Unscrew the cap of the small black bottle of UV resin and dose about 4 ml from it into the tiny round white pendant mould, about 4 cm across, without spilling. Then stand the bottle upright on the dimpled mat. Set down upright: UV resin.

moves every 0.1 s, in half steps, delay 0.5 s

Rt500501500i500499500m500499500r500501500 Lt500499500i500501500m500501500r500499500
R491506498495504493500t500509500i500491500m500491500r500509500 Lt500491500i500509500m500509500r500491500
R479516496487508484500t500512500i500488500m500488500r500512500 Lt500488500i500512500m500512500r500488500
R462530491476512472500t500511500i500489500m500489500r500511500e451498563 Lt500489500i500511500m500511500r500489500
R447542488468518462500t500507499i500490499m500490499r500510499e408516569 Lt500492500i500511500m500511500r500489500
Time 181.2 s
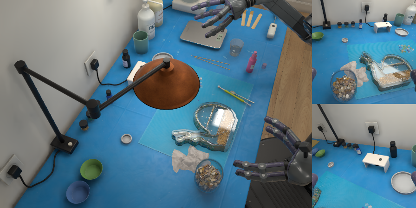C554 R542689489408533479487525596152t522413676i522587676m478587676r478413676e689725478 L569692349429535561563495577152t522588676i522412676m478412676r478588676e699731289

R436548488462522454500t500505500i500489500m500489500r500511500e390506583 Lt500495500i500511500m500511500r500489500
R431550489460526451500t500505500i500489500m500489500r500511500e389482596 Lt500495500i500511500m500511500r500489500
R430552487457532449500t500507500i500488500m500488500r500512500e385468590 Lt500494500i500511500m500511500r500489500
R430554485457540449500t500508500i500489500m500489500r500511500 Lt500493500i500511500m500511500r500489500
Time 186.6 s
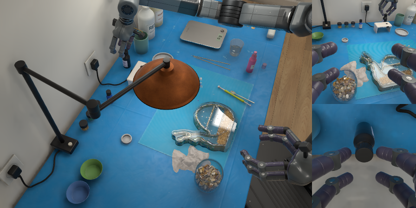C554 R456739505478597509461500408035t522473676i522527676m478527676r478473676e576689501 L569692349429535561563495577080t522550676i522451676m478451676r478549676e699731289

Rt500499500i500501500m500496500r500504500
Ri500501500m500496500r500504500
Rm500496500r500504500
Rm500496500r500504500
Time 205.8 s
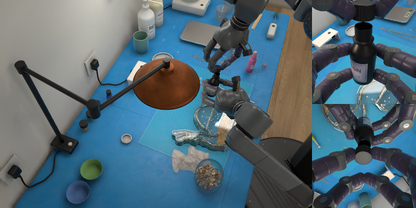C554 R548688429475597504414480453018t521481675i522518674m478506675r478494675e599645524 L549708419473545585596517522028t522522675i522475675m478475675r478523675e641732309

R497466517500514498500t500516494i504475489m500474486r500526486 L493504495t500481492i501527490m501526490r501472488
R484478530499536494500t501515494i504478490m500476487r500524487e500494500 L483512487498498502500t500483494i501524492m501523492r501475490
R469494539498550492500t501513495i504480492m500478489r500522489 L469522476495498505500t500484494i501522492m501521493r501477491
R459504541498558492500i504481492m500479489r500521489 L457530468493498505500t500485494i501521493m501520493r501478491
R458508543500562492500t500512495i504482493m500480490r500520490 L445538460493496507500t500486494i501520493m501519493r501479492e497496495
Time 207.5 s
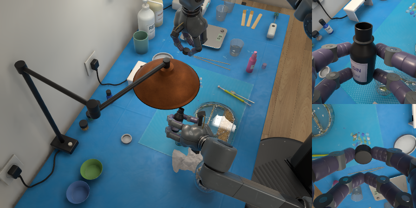C554 R527694456507599514428495569020t521480676i522519675m478507675r478493675e597638522 L514732394459552575590537524029t522523675i522475676m478474676r478523675e637728307

R462590542499556496500i503484494 L410520489482486512500e446454515
R468588533498546498500i503485494 L411518491480484512500e444446515
R480584522498530498500i503485494 L411516491480484512500e444442524
R490580510500516500500i503485494 L422514495484486511500e448444527
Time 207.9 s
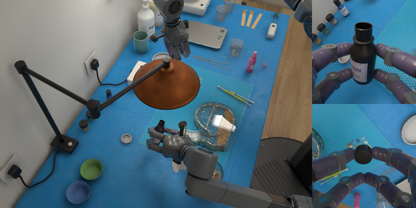C554 R518714466518598508466499594020t521480676i522519675m478507675r478493675e594641521 L496740387450556566585546526029t522523675i522475676m478475676r478523675e629724309

R496574501i503485495m500482492 L434512497485488509500e454444524
R500568498498500502500i503485495 L451508498489490506500e463450520
R500564498i502485494 L467504496493492505500e473458509
R502554498t501511496i502484494m500482491r500517492 L483500497e486474503
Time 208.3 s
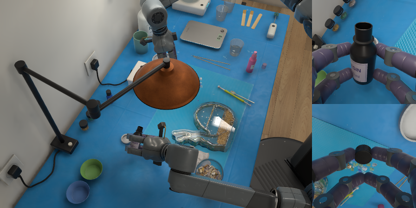C554 R511734474524597499504500600020t521480676i522519675m478507675r478493675e589641518 L475746384439559552578557527029t522523675i522475676m478475676r478523675e617714314

R502540498i502484494 L493498497498498502500t499488496i501518494m501517494r501482493
R500528498i502484494 Li501518494m501517494r501482493
R500522500i502484494 Li501518494m501517494r501482493
R500514500i502484494 Li501518494m501517494r501482493
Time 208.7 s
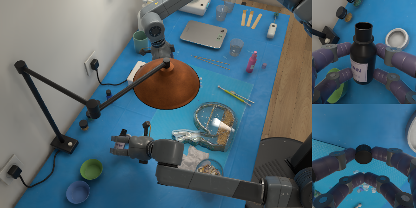C554 R510750475525597498509500600020t521480675i522520675m478507676r478493675e584643514 L461748383432560542572564527029t522523675i522475676m478475676r478523675e607702320

R502506500i502484494 Li501518494m501517494r501482493
Ri502484494
Ri502484494
R500500500500500500500i502484494
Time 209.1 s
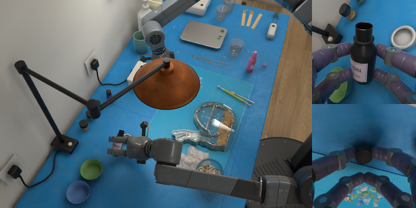C554 R510758475524597498508500600020t522480675i522519675m478507675r478493675e581644512 L460749382430560540571565527030t522523675i522475676m478475676r478523675e605699320

Ri502484494
Ri502484494
Ri502484494
Ri502484494
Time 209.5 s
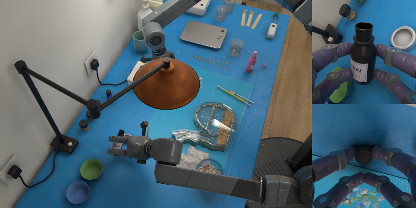C554 R510760475523597498508500600020t522481675i522520675m478507675r478493675e581644511 L460748382430560540571565527030t521523675i522475676m478474676r478523675e605699320

Rt500505498i501492497m500491496r500509496 L500500500498500500500
Rt500499500i500499500m500501500r500499500 L500502502496500501500
Rt500499500i500501500m500502500r500498500 L503504505492500502500
Rt500498500i500503500m500504500r500496500 L503506505488500502500
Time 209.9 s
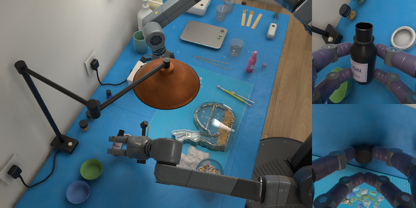C554 R510760475523597498508500600020t522480675i522519675m478507675r478493675e581644512 L460748382430560540571565527030t521523675i522475676m478474676r478523675e605699320

Rt500497500i500504500m500504500r500496500 L503508505484500503500
Rt500492500i500509500m500512500r500488500 L504510507483500505500
Rt500481500i500519500m500524500r500476500 L504510507485500505500
Rt500474499i500527500m500526500r500474500 L503510505484500503500
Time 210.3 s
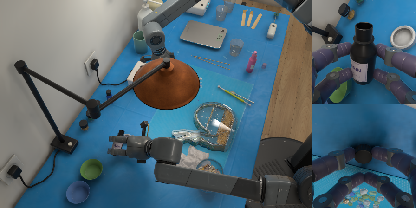C554 R510760475523597498508500600023t522479676i522520675m478508676r478492676e581644512 L460749382430560539571566526030t521523675i522475676m478474676r478523675e605699320

R500492500t500478499i500526500 L503506505488500502500
R502476500t500496500i500520499 L503504504492500502500
R500450500t500508501i500501500 L502502502494500501500
R498426502503500504500t500510501i500490501
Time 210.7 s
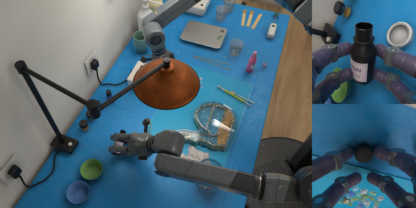C554 R510760475523597498508500600034t522473676i522526675m478516676r478484676e581644512 L461751384428562532568571517030t521523675i522475676m478474676r478523675e604697320

R492418512510498510500i500486501e534496526
R481428526521496522500e536504527
R473440536528494529500e533504524 L500500500
R471448538531494531500e531502520
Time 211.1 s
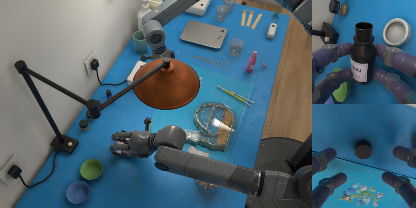C554 R510756475523597498508500600083t522452675i522554675m478539676r478461676e582644512 L461753384427563527567573512030t521523675i522475676m478474676r478523675e604695320

R469452537531494533500e526504517
R471452536531494533500e520490510
R473452536531494531500e519462502
R471452538531492533500e518446496
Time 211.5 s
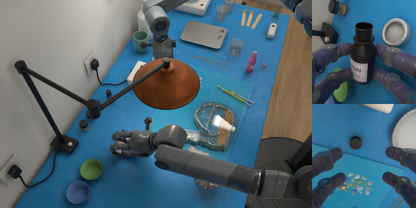C554 R507740479511599508507491599062t522460676i522541676m478539676r478461676e589644518 L461753385427563526567574511030t521523675i522475676m478474676r478523675e604695320

R469452541531492535500 Lt501488496m500518494r500483494
R471454538531494533500
R474460534528496529500
R480470524521496522500
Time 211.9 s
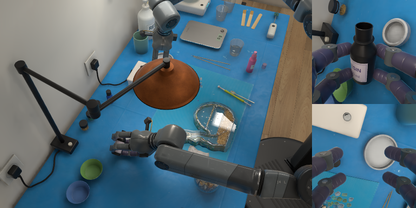C554 R499730488486595529507471596061t522460676i522540676m478539676r478461676e596644522 L461753385427563526567574511030t521523675i522475676m478474676r478523675e603695320

R487480517513496516500
R494488509
hold
hold
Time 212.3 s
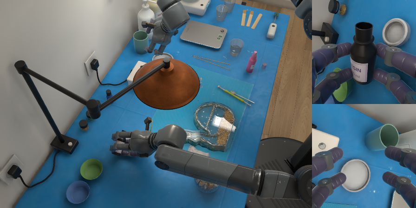C554 R492719498463579549512452587061t522460676i522540676m478539676r478461676e599633521 L461753384427563526567574511030t522523675i522475676m478475676r478524675e603695320

hold
L500498498494500501500
L502498498491500504500
L500498500489502504500
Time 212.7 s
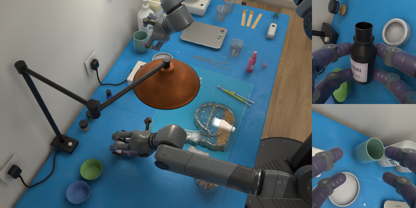C554 R489715501455571554515447583061t522460676i522540676m478539676r478461676e601628520 L461753385427563526567574511030t522523675i522475676m478475676r478524675e603695320

L500502498489500504500
L500500500489500504500
L502500500489500504500
L502500502489500504500
L500500500489500504500
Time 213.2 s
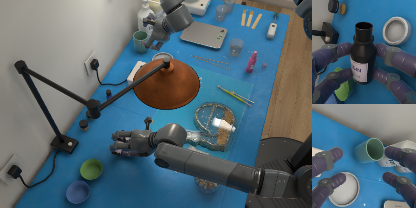C554 R489715501455571554515447583061t522460676i522540676m478539676r478461676e601628520 L461753384426562524566575509030t522523675i522475676m478475676r478524675e603694320

hold
hold
Li500519493r500482494
hold
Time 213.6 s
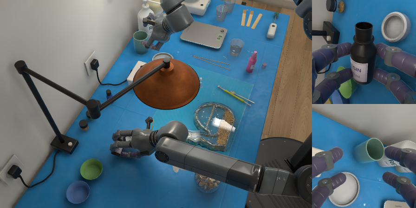C554 R489715501455571554515447583061t522460676i522540676m478539676r478461676e601628520 L461753384424562519563578502030t522523675i522475676m478475676r478524675e603693320

hold
L502500500496500501500
L504500499493500504500
hold
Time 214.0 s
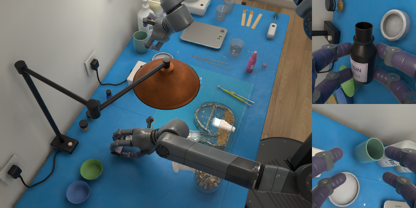C554 R489715501455571554515447583061t522460676i522540676m478539676r478461676e601628520 L461753384422561516562579498030t522523675i522475676m478475676r478524675e602692321

hold
L500498500
hold
hold
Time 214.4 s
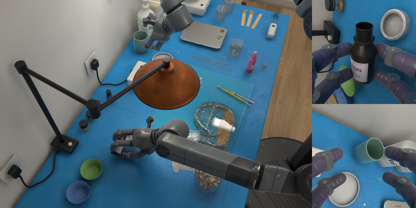C554 R489715501455571554515447583061t522460676i522540676m478539676r478461676e601628520 L461753384422561515561579497029t522524675i522475676m478475676r478524676e602692321

hold
hold
L500500500496498501500
L500502500495498503500
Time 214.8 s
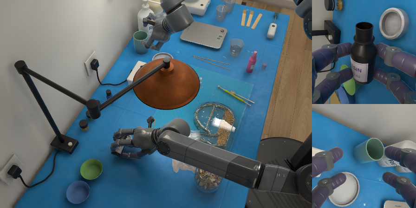C554 R489715501455571554515447583061t522460676i522540676m478539676r478461676e601628520 L461753384422560514560580495029t522524675i522475676m478475676r478524676e602691320

L500500502496500503500
hold
hold
hold
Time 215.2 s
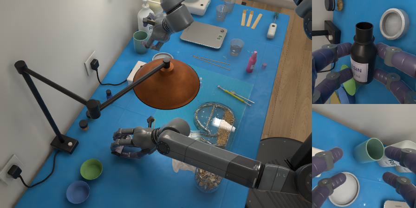C554 R489715501455571554515447583061t522460676i522540676m478539676r478461676e601628520 L461753384422560514560580495029t522524675i522475676m478475676r478524676e602691320

hold
L500500500496500501500
L500498498494500501500
L500498498496500501500
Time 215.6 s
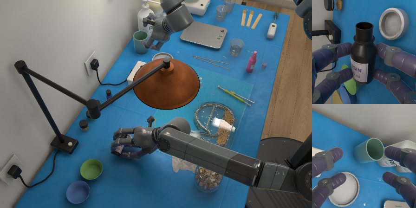C554 R489715501455571554515447583061t522460676i522540676m478539676r478461676e601628520 L461753384421560512559580493029t522524675i522475676m478475676r478524676e602691321

hold
hold
hold
hold
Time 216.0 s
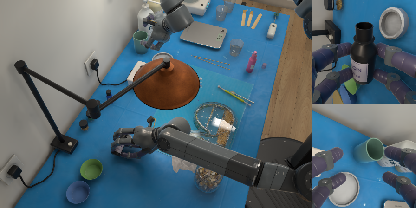C554 R489715501455571554515447583061t522460676i522540676m478539676r478461676e601628520 L461753384421560511559580492029t522524675i522475676m478475676r478524676e602691321

L502498502496500503500
L502498502495502503500
hold
L500498500498500500500
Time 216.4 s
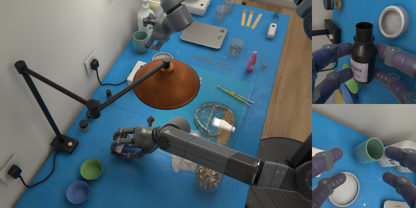C554 R489715501455571554515447583061t522460676i522540676m478539676r478461676e601628520 L461753384420560510559580491029t522524675i522475676m478475676r478524676e601691322

hold
hold
hold
L502498500498500502500e497492496
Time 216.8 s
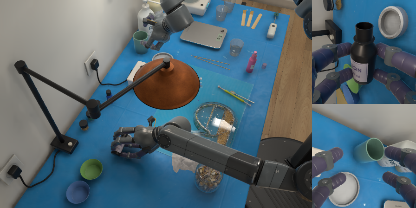C554 R489715501455571554515447583061t522460676i522540676m478539676r478461676e601628520 L461753384420559509558581489029t522524675i522475676m478475676r478524676e601690321

L502498500496500503500e494488499
L500498500
L500498500498498500500
hold
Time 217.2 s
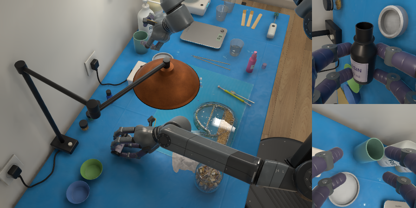C554 R489715501455571554515447583061t522460676i522540676m478539676r478461676e601628520 L461753384420559509558581488029t522524675i522475676m478475676r478524676e601690322

L502498500500500500500
L500500500
L500500500
hold
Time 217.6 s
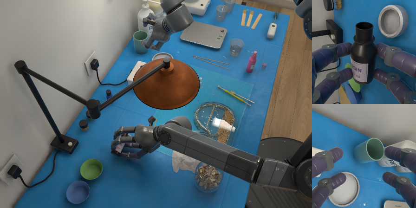C554 R489715501455571554515447583061t522460676i522540676m478539676r478461676e601628520 L461753384419558508557581487029t522524675i522475676m478475676r478524676e601689321

hold
L500498500498500500500
L500498500496500501500
L500498502496500501500
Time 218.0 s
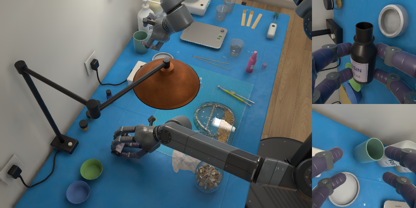C554 R489715501455571554515447583061t522460676i522540676m478539676r478461676e601628520 L461753384419558507557581487029t522524675i522475676m478475676r478524676e601689322

hold
hold
hold
hold
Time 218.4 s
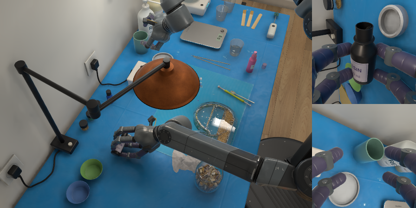C554 R489715501455571554515447583061t522460676i522540676m478539676r478461676e601628520 L461753384419558507557581486029t522524675i522475676m478475676r478524676e601688322

hold
hold
hold
hold
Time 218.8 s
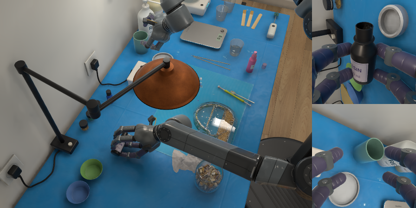C554 R489715501455571554515447583061t522460676i522540676m478539676r478461676e601628520 L461753384418558506556581485029t522524675i522475676m478475676r478524676e600688322

hold
hold
L502500498498502502500
hold
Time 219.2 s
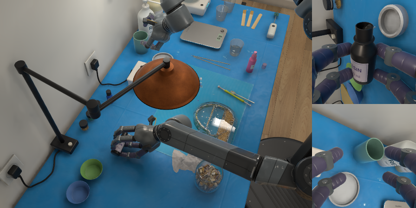C554 R489715501455571554515447583061t522460676i522540676m478539676r478461676e601628520 L461753384418558506556581485029t522524675i522475676m478475676r478524676e600688322

hold
L500498500
hold
hold
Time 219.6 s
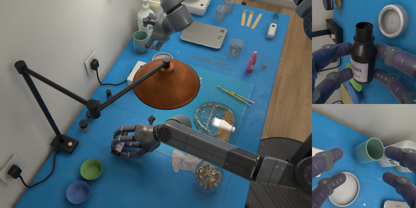C554 R489715501455571554515447583061t522460676i522540676m478539676r478461676e601628520 L461753384418558506556581485029t522524675i522475676m478475676r478524676e600688322

hold
hold
hold
hold
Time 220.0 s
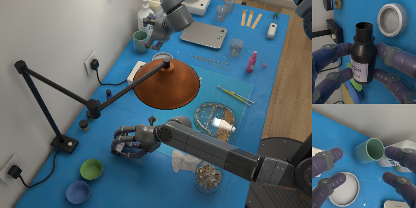C554 R489715501455571554515447583061t522460676i522540676m478539676r478461676e601628520 L461753384418557506555582484029t522524675i522475676m478475676r478524676e600688322

hold
hold
hold
hold
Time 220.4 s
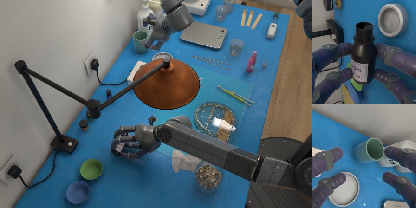C554 R489715501455571554515447583061t522460676i522540676m478539676r478461676e601628520 L461753384418557506555582484029t522524675i522475676m478475676r478524676e600688322

L500498500498500500500
L500498500496498501500e495486505
hold
hold
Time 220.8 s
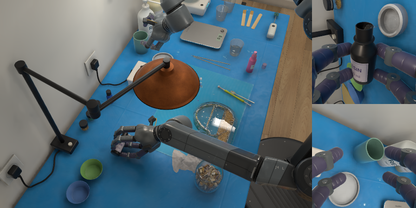C554 R489715501455571554515447583061t522460676i522540676m478539676r478461676e601628520 L461753384418557506555582484029t522524675i522475676m478475676r478524676e600688322

hold
hold
hold
hold
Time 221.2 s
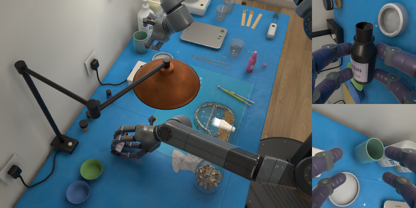C554 R489715501455571554515447583061t522460676i522540676m478539676r478461676e601628520 L461752384418557505555582483029t522524675i522475676m478475676r478524676e600687322

hold
hold
hold
hold
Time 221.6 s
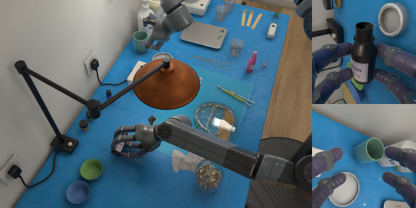C554 R489715501455571554515447583061t522460676i522540676m478539676r478461676e601628520 L461752384418557504555582483029t522524675i522475676m478475676r478524676e600687323

hold
hold
L502498500
hold
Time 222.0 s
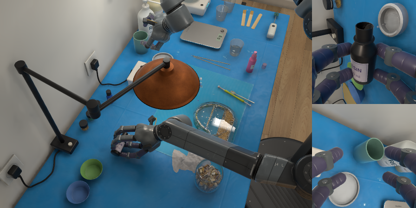C554 R489715501455571554515447583061t522460676i522540676m478539676r478461676e601628520 L461752384418557504555582483029t522524675i522475676m478475676r478524676e600687323

hold
hold
hold
hold
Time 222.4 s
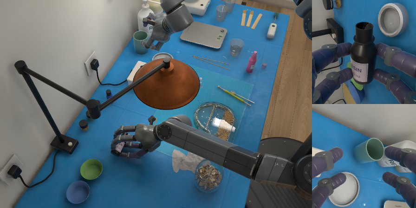C554 R489715501455571554515447583061t522460676i522540676m478539676r478461676e601628520 L461752384418557504555582483029t522524675i522475676m478475676r478524676e600687323

hold
hold
hold
hold
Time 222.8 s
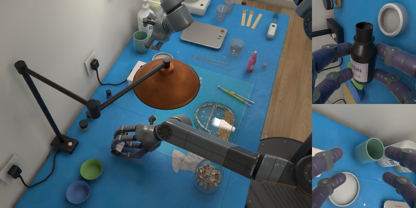C554 R489715501455571554515447583061t522460676i522540676m478539676r478461676e601628520 L461752384418557504555582483029t522524675i522475676m478475676r478524676e600686322

hold
hold
hold
hold
